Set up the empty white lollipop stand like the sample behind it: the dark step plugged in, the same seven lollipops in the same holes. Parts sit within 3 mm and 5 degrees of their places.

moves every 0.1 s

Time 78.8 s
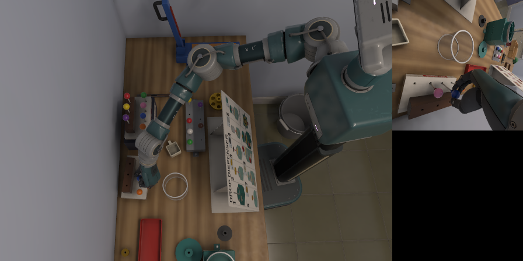C570 R449788304434575491561545435015t515532624i524563625m506562626r490543556l478541551e510709382

R499507495
hold
R501501499
hold
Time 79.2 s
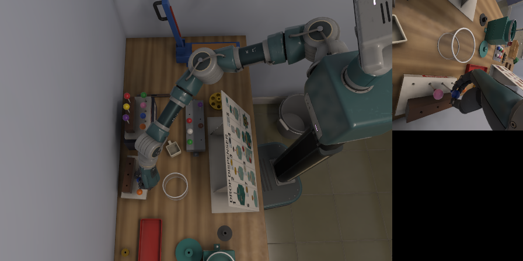C570 R448790303434575491561545435015t515532624i524563625m506562626r490543556l478541551e511710380

hold
hold
R502504500
R502508500t500510498i499494498
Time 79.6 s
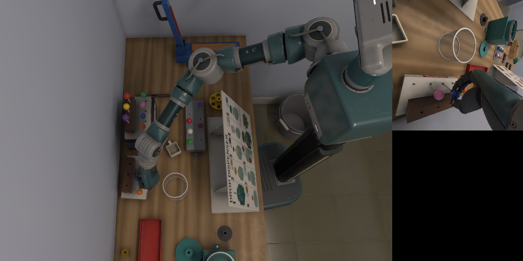C570 R448791304434575491561545435015t515532624i524563625m506562626r490543556l478541551e511710380

R503509500
R503506499
R502504500
hold
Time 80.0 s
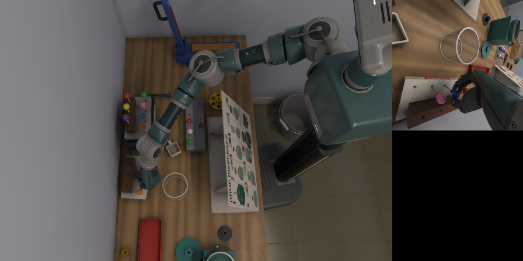C570 R448794304434575491561545435015t514531625i524562625m506562626r490543556l478541551e511712379

hold
hold
Rt500505499i499498500m500497499
R502500499t501500500i500499500m500499500
Rt500499500i500501500m500501500
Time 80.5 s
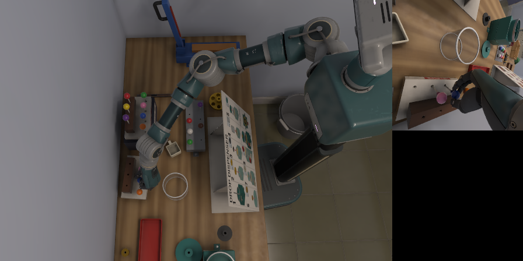C570 R448794304434575491561545435017t514530625i524562626m506562626r490543556l478541551e511712379

Rt500499500i500502500m500502500
Rt500499500i500503500m500503500
R502498500t500498500i500503500m500503500
R507491500t500492500i500508500m500508500r500500503l500500502
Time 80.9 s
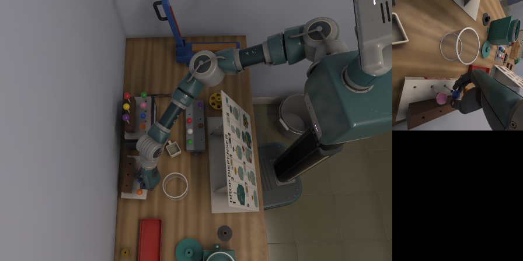C570 R449794304434575491561545435023t514528625i524566625m506565626r490543556l478541551e511712379

R512483502500499500500t500491499i500509500m500509500r500499504l500499503e495487515
R520476508500494500500t501493499i500506500r500497504l501498506e494482526
R525472515500489500500r500498505
R531473524501485500500t500499500r500499505l500500503
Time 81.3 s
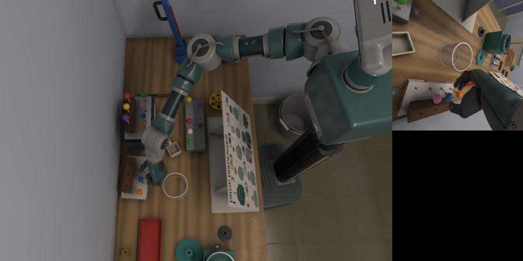C570 R457784308435574484567545441039t515520624i524573625m507574626r490540562l479539557e509706390

R535477531501483500500r500501503l500500502
R538483536501482500500r500500502l500500502
R539489537500481500500r500500502
R539494538500482500500
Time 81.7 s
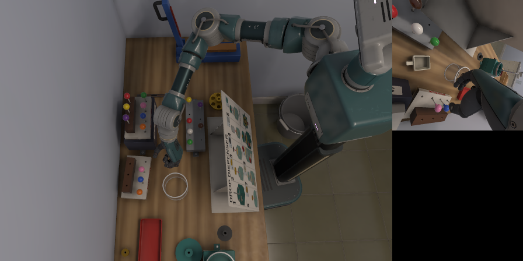C570 R470778320440574471578546457039t515519625i524573625m507574626r490540565l479540559e513701410

R539498538501482499500
R540503538501482499500
R539507537501482500500
R539511537500483500500
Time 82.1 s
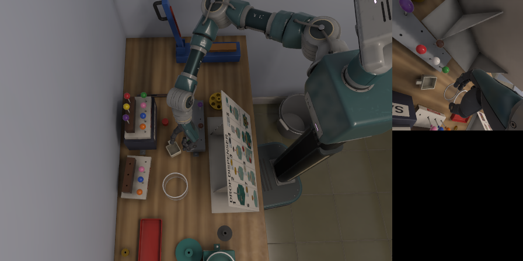C570 R487779337450574455586547481039t515519625i524573625m507574626r490540566l479540559e521699427

R537515535501482500500
R531522529501482500500
R523526519501484500500
R510525505500489500500e499507496
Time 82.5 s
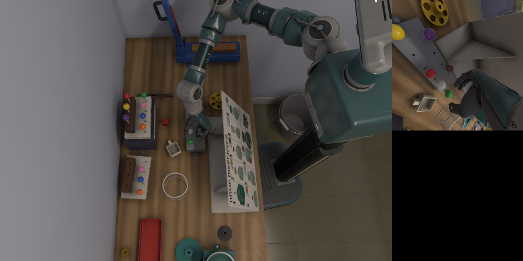C570 R499788348461574445588547502039t515519625i524573625m507574626r490540566l479540559e528701435

R499521494500494500500e493509488
R494517488
R495514489
R498507494
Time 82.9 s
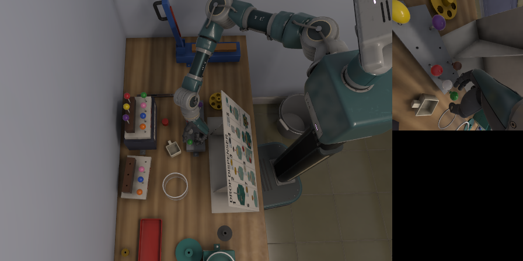C570 R497795344463574444588547505039t515519625i524573625m507574626r490540566l479540559e525705430

hold
hold
R501499499
hold
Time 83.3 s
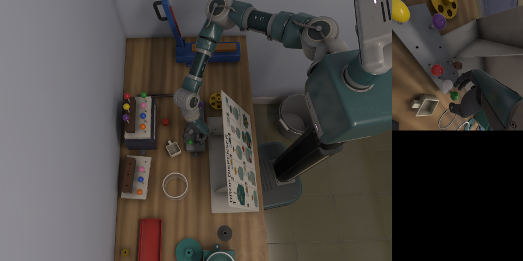C570 R497795344463574444588547504039t515519625i524573625m507574626r490540566l479540559e525705429

hold
hold
R500500499t500504500i500497500m500496500
R499501499501500500500t500506500i500495500m500494500
Ri500494500m500494500
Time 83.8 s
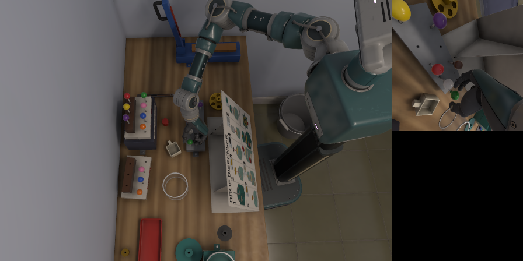C570 R497795344463574444588547504035t515522625i524572625m506571626r490540566l479540559e525705429

Rt500505500i500494500m500494500
Rt500505500i500494500m500494500
Rt500505500i500494500m500494500
Rt500505500i499494500m500494500
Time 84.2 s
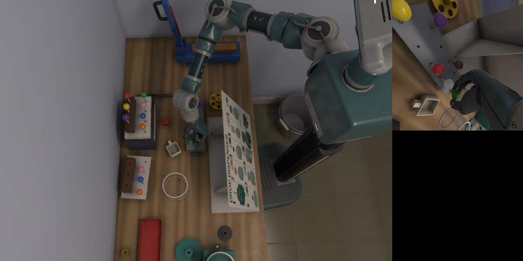C570 R496795344463575445588547505019t515529625i524563626m506563626r490540566l479540559e525705429

Rt500505500i499494500m500494500
Rt500503499i499498499m500498499
Rt501508498i499497499m500497498r500500498l500500499
Rt501511496i499497498m499497497r500500497l501500497
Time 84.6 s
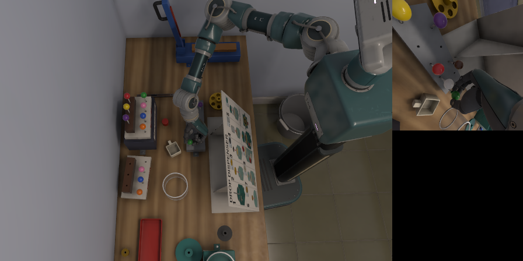C570 R496795344463575445588547505017t515529625i524561626m507560626r490540566l479540559e525705429

Rt501510497
R501497500t501510497i500494498m500494498r500500497l501500497
R501493500r500500497
R502487499r500500497l500500498
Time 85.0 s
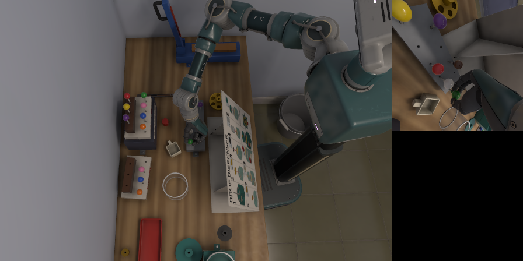C570 R496794344463575445588547505015t515531624i524561625m507560626r491540562l479540555e525705429

R502482499
R501473498500501500500t500510498r500500497l500500498
R499467495500503500500
R492471484500509500500r499501498l500501498
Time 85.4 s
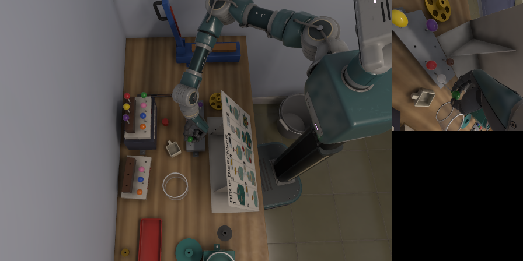C570 R496786343463575445588547504015t515530624i524560625m507560626r491540559l479540553e525700432

R483479473500515500500
R473487467500519500500
R467490468500519501500i499496499r500501499l500501499
R463491472500519501500e483497473
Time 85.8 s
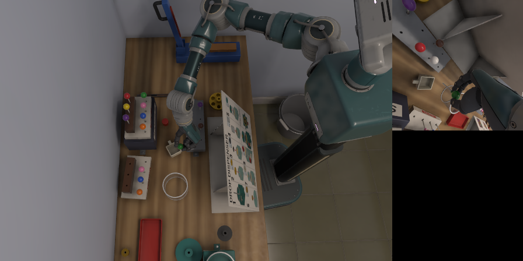C570 R485778332450575456586547482015t515530625i524560625m507560626r490541557l478541552e519700423

R460489476500519501500
R457487481500519500500i499495499r500501499
R456487485500519500500
R455486491500519501500
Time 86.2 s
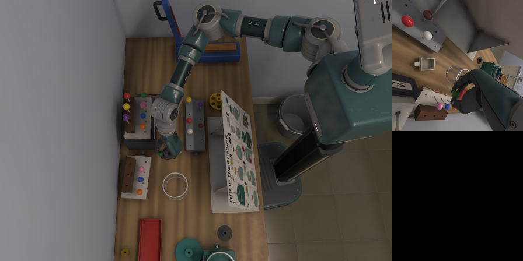C570 R467773324441575471579547460015t515530625i524560626m507560626r490542556l478542551e513698413

R455486495500518501500
R456488500500518501500
R462494504500517501500
R474502505500514501500
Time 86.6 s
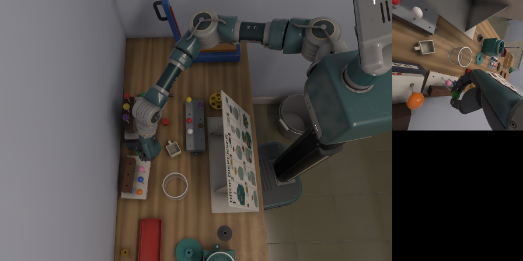C570 R450769324436575485568547443015t515530625i524560626m507560626r490542556l478542551e510696405

R487508503500509501500
R497508501
hold
hold
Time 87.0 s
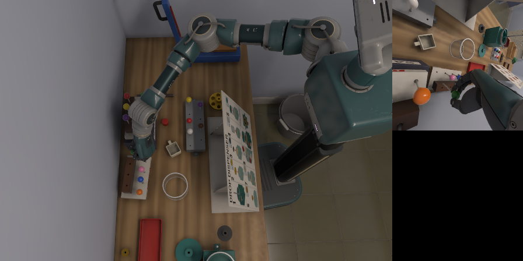C570 R445772326434575493561547436015t515530625i524560626m507560626r490542556l478542551e509698403

hold
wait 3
R501499499500501500500
hold
R501499499500500500500
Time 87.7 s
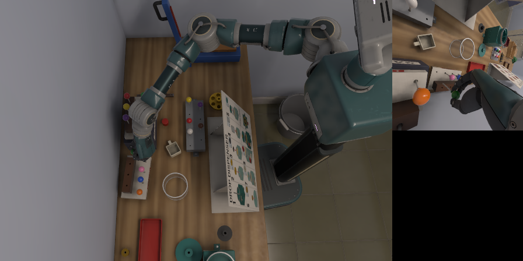C570 R445772326434575493560547436015t515530625i524560626m507560626r490542556l478542551e509698403

hold
hold
R504503500
R507508500
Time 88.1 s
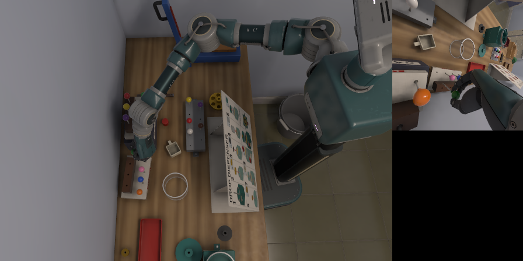C570 R445773326434575493561547436015t515530625i524560626m507560626r490542556l478542551e509698403

R512516500501500500500
R515522499502500500500
R514526499
R511527499501500499500
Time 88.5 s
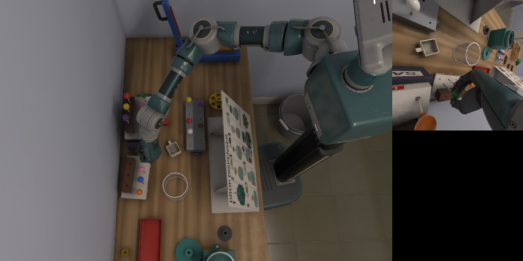C570 R450781326434575494561548437015t515530625i524560626m507560626r490542556l478542551e510701403

R506521500
R503514499
R500508499
R500506497
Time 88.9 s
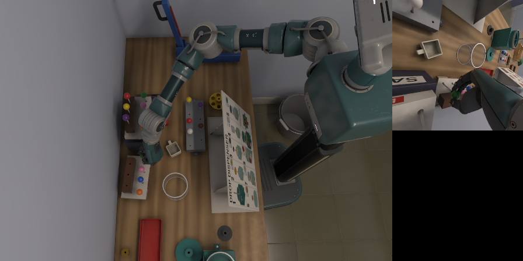C570 R451788326435576494561548437015t515530625i524560626m507560626r490542556l478542551e511705401

R499506496
R498507495
hold
R501501498
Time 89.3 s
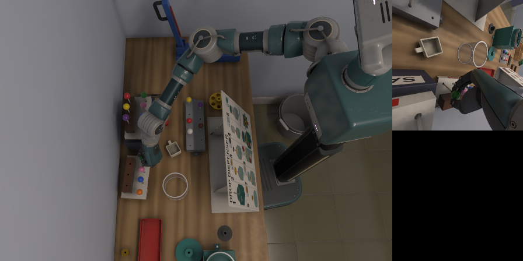C570 R450790325435576494561548437015t515530625i524560626m507560626r490542556l478542551e511707398

R502499499
hold
hold
hold
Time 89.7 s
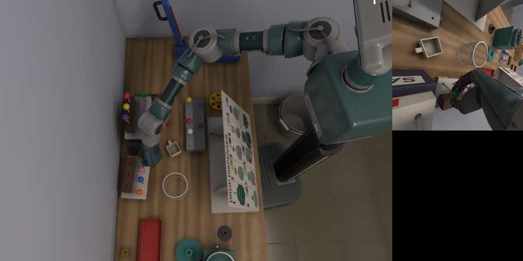C570 R450790325435576494561548437015t515530625i524560626m507560626r490542556l478542551e511707398

hold
hold
hold
R502504500
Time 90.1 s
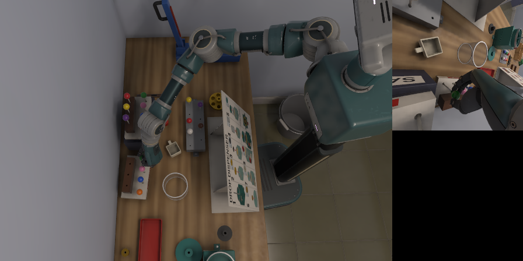C570 R450790325435576494561548437015t515530625i524560626m507560626r490542556l478542551e511707398

R502508501
R502509501
R502507500
hold
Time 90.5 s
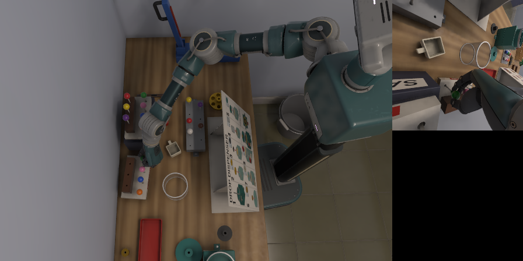C570 R450794325435576494561548437015t515530625i524560626m507560626r490542556l478542551e512709398

hold
hold
R501500500t501505499i499498499m500497499
Rt499500500i500499500m500499500
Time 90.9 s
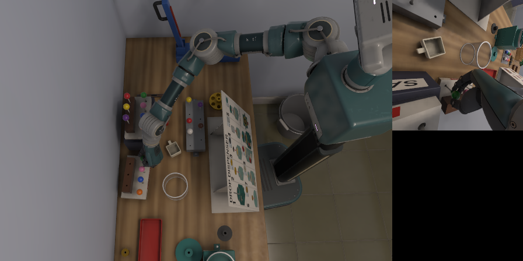C570 R450794325435576494561548437016t515530625i524560626m507560626r490542556l478542551e512709398

R501500499t500499500i500501500m500501500
Rt500499500i500502500m500502500
Rt500499500i500503500m500503500
R502498499t500498500i500503500m500503500
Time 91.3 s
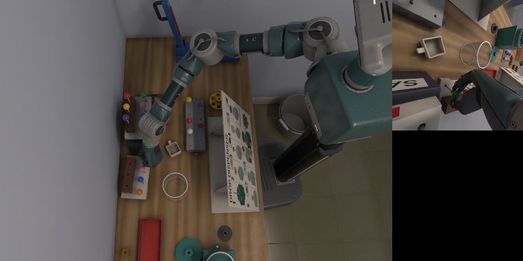C570 R450794325435576494561548437020t515528625i524563626m507563626r490542556l478542551e512709397

R507492500t500493500i500509500m500509500r500500503l500499501e498493504
R513483501500499501500t500491500i500511500m500511500r500499504l500498505e498486513
R520473504498494500500t500494499m500508499r500497504l500499504
R527467508497489500500r500499505l500499502
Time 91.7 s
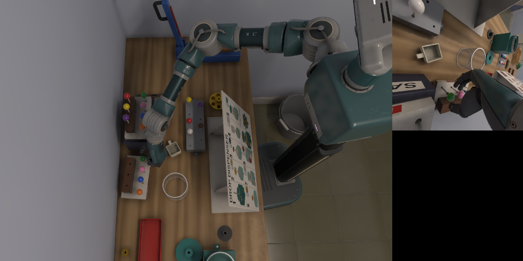C570 R455787326435575489564547439039t514520624i524574626m507573625r490540561l478540555e512704403

R532466516496485500500t501500500i499500500r500500504l500500502
R537469523496482499500r500501503
R539475530495481499500r500500502l501500502
R539481534495481499500r500500502l501500502
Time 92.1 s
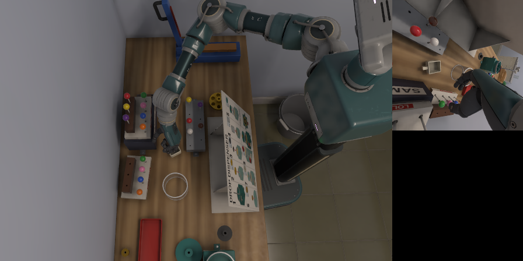C570 R470775336440574469577544454039t515520625i523573626m507574625r490540565l478540557e518699422

R539488538496482499500
R537493541496483499500l500500501
R536498543496484499500l500499501
R534502545496484499500
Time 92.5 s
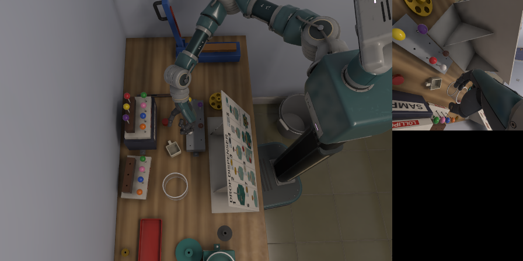C570 R485772353450572452587541471039t515520625i523573626m507574625r490540566l479539559e530697439

R533505545496484499500
R531508546496485500500
R529512546496486500500
R527515546497486500500
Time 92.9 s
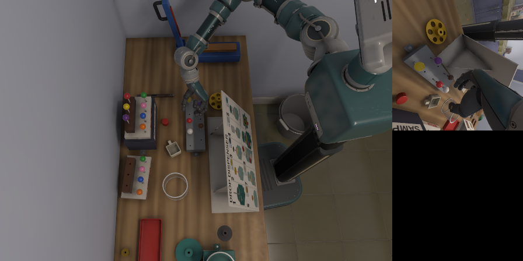C570 R496775369460569440591540485038t515520625i523573626m507574625r490540566l479539559e544695451

R525519545497486499500
R524522543497485499500
R520526539496485500500
R516528532497486500500
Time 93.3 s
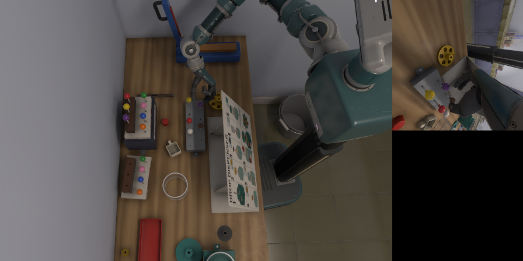C570 R507785389476565428592539504038t515520625i523573626m507574625r490540566l479539559e551694455

R508526513498490500500e493509494
R502522495499494500500e487511490
R497516486
R498512486500499500500
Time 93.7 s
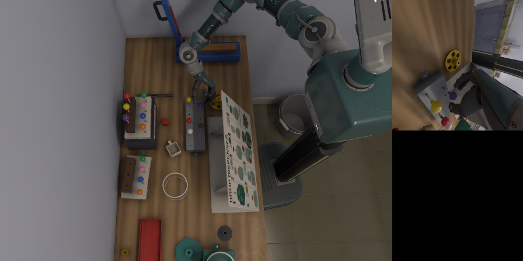C570 R507794387481564425592539510038t515520625i523573626m507574625r490540566l479539559e548699452

R500506491
R501502496
hold
hold
hold
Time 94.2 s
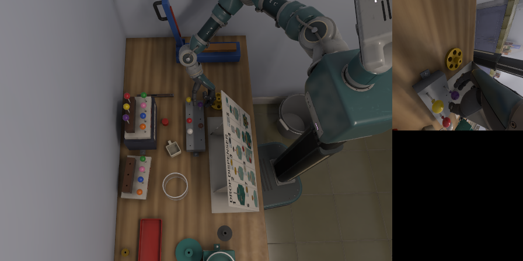C570 R507795386482564425592539510038t515520625i523573626m507574625r490540566l479539559e546700451

R501499500501500500500t500506500i500494500m499495501
hold
R501499500501500500500t500506500i500493500m500495500
Rt500505500i500494500m500494500
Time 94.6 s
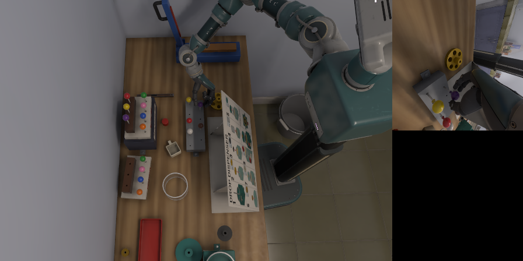C570 R507795386482564426592539511027t515526625i523567626m506569626r490540566l479539559e546700451

Rt500505500i500494500m500494500
Rt499505500i500493500m500494500
Rt499505499i500493499m500494499
Rt500500499i500499499m500494499
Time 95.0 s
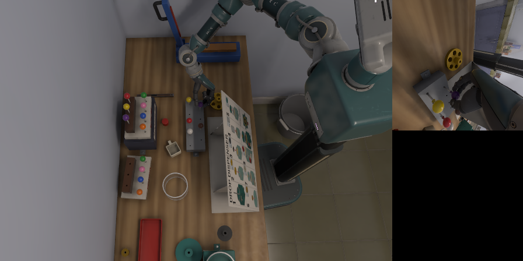C570 R507795386482565426592538511017t515529625i524561626m506562626r490540566l479539559e546700451

Rt501506498i500497499m500498499
Rt501512497i499495498m500498498r500500498l500501498
Ri499495499m500498499r500500497l501500497
Rt501508498r500500497l501501497
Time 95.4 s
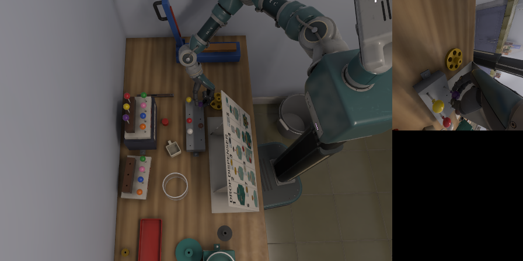C570 R507795386482565426592539511016t515530624i524560626m506562625r490540564l479539558e546700451

R501497499m500497499r500500497l501501498
R501493499r500500497l500500498
R501487500t501508498r500500497l500500498
R501481500
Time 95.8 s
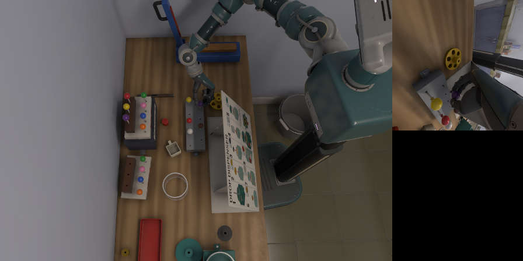C570 R507792386482565426592539511016t515530624i524560626m506562625r490540561l479540555e547699452

R501471499500501500500t501509498r500501498l500501498
R498463497500503500500
R490458492500507500500m500496498l500501499
R482456486500511500500i499494498r499501499
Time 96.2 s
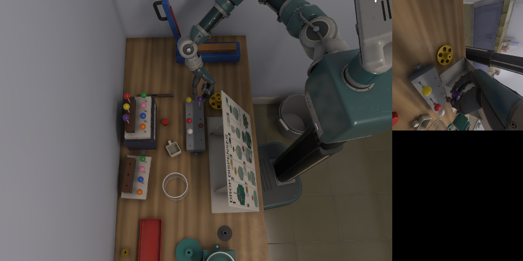C570 R505779385478565427592539507016t515530624i524560626m506562625r490541559l479541553e550693455

R474458480500513500500
R470461475500514500500r500501499l500500499
R468465470499513500500r500501499
R467470467499513500500
